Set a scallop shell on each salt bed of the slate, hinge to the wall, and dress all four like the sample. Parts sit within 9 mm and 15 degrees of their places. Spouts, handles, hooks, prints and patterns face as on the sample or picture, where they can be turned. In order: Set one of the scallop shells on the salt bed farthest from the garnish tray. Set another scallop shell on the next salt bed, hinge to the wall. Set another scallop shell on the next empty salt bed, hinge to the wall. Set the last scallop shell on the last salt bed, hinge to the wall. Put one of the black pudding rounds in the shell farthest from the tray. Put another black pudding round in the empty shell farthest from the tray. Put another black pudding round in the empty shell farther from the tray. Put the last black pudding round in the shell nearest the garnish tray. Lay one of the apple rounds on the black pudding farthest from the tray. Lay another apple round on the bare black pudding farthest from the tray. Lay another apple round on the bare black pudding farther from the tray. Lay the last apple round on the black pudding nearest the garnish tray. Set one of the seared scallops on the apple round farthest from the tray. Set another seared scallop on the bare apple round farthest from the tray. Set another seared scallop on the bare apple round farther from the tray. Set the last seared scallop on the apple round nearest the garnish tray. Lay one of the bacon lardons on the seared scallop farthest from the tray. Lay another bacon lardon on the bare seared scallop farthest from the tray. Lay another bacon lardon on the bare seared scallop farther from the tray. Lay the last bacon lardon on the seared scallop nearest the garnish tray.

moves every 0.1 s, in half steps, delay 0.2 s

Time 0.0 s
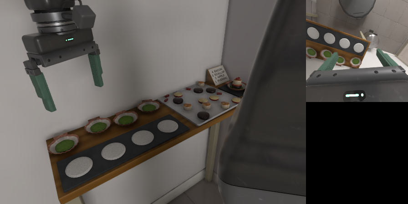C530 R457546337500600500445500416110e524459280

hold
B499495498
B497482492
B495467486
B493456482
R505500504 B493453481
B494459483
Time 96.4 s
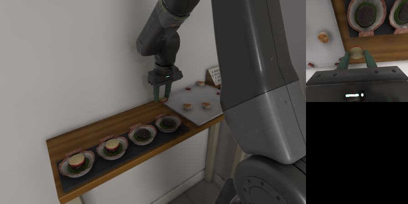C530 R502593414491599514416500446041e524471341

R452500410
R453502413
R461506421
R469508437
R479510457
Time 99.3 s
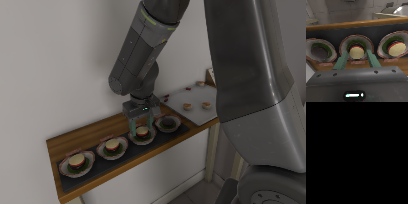C530 R484603379490598515416500446054e514468326

R503486499
R506476502
R525474513
R551478525500500500460
R572486537498500499460
R587492544498500499460
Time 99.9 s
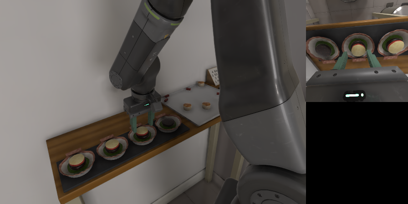C530 R486600381490598515416500446054e518467325

R592496546497500497500
R592498546497500495467
R592500546497502497500
R592500546497502497500
R592500546497500497500
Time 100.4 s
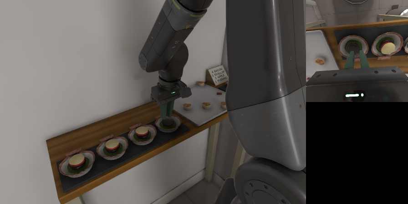C530 R506597391491599512416499446015e527466330

R592500546497500497500
R592500546497500495500
R592500546497500495500
R592500546497500497500
R592498546497500497500
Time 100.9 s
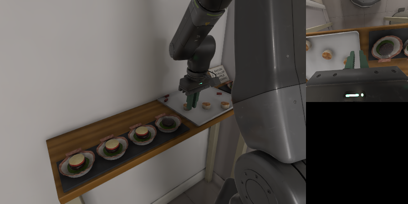C530 R534598406494599509416499446013e536469340

R590498545497500497500
R590498545497500497500
R590500545497500497500
R590500545497500497500
R590500545497500495500
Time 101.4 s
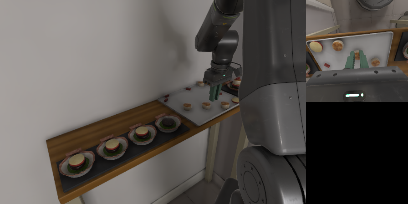C530 R557598417495600506416499446013e547474351

R588502544497500495500
R578506539497500497500
R564508530497500497500
R542512518
R522514510499500497500
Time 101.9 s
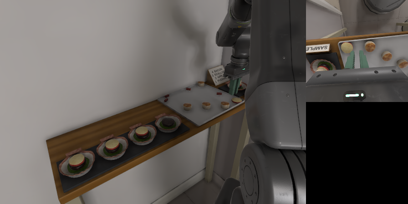C530 R583599431498600501416499446013e558482363

R509508503
hold
hold
hold
R498498499
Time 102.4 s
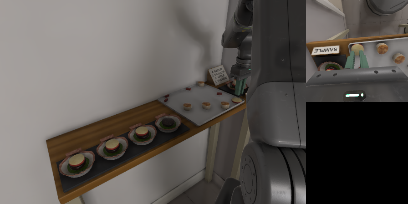C530 R590601434500600500416500446013e561486367

R498500499
R498516499
R499530497
R499532497
R498526499
R498516499
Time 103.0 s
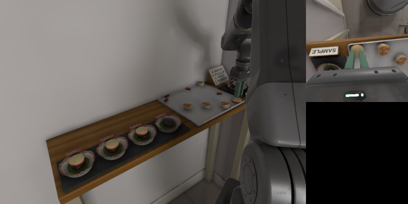C530 R590605434500600500416500446013e561487368

R501508498
R501502498
hold
R494500500
R488500504
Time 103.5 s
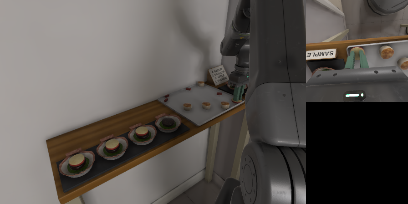C530 R590609434500600500416500446013e561489370

R480500508
R478500509
R478500508
R481500506
hold
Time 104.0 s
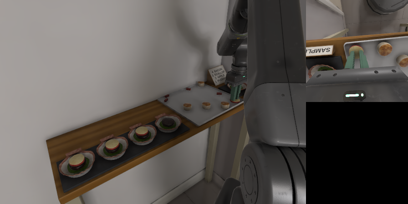C530 R586609436500600500416500446013e559490371

R496498501
R500486500
R501476498500502500540
R501478496500510500540
R501488498500520500540
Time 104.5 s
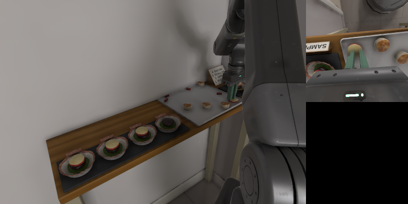C530 R584608438500600500416500446013e558490371

R500492500500528500540
R499492497500532500540
R499490497500534500540
R499492497500534500530
R501492498500534500500
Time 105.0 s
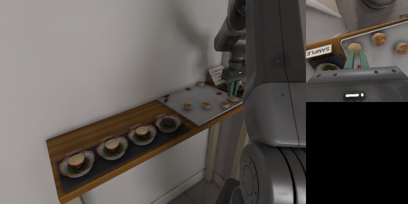C530 R584605437500600500407500463025e558488370

R501492498500534500500
R499490497500534500500
R498492499500534500500
R498492499500534500500
R500492500500534500500
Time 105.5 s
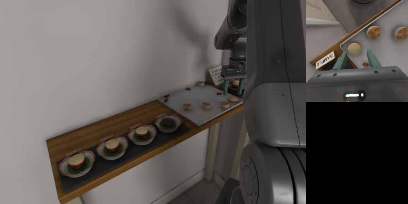C530 R584603437500600500400500495055e558487369

R498492499500534500500
R498496499500534500500
R498498499500530500500
R498498499500522500500
R498498499500512500500
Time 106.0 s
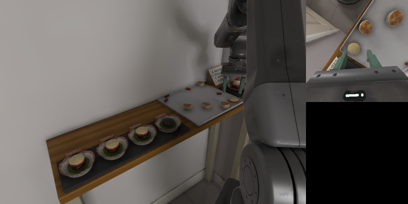C530 R583601438500600500404500528055e558487368

hold
hold
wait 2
R499498496
hold
hold
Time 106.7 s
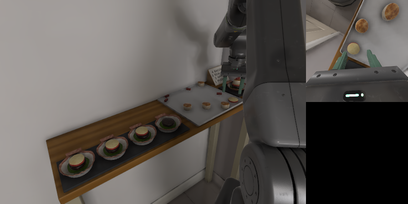C530 R583601438500600500407500538055e557487368

hold
R508500496500506500494
R515502494500510500500
R514508496500512500500
R509514497503510499500
R503522499503506499500
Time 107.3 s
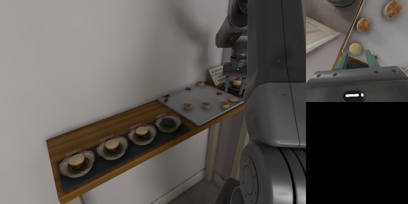C530 R585602437500600499409500542049e558487368

R499526497500502500500
R498526499
R501524498
R501518498
R499510497
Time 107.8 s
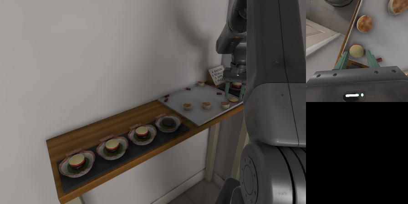C530 R586608437500600500411500546049e559490371

hold
hold
hold
R501498498500500500491
hold
hold
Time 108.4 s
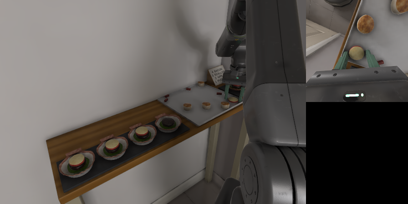C530 R586611437500600500411500546049e559491372

hold
R500492500
R500480500
R495462496
R488444492
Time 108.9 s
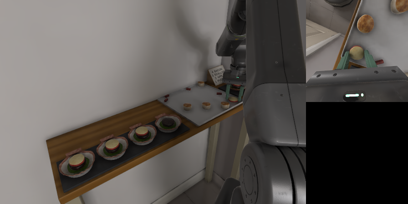C530 R586610437500600500411500546041e559491372

R470438482
R446444467500496500500
R424458456500494500500
R413476450500492500500
R410490449500492500500
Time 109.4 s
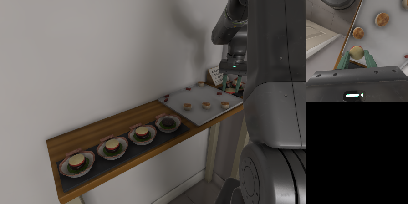C530 R577596433500600500410500544041e555482363

R410496449500492500500
R412498449499492502500
R411500451499492502500
R409500450500492500500
R410498449500492500500
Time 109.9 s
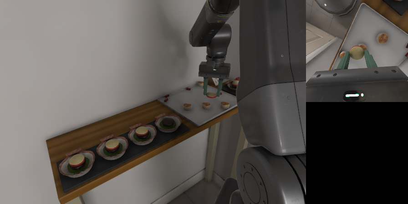C530 R553594419500600500407500537041e544474351

R412498447499492502500
R412498449499492502500
R410500449500492500500
R410500449500492500500
R419502454499492502500
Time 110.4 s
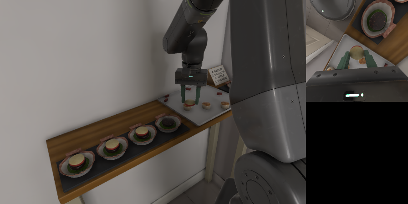C530 R528594406500600500405500530041e534469341

R431506460499492502500
R447510470500492500500
R467512480500492500500
R485510489
R496504494
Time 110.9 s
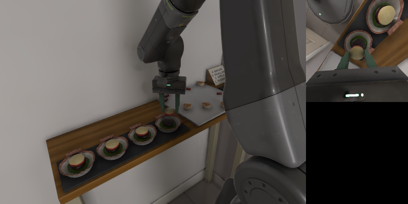C530 R509596395501600500403501523041e526468335

R499500497499500502500
hold
hold
hold
R501512498
